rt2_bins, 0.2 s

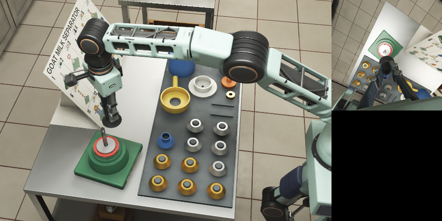R 680 -5 1095, -1 -1 -100, 71 -70 0, 22. Base. Camera 391 713 2028, 11 -62 -78, -99 -16 -2

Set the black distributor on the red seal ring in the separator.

0 141 142 128 128 127 127 226 128 128 128
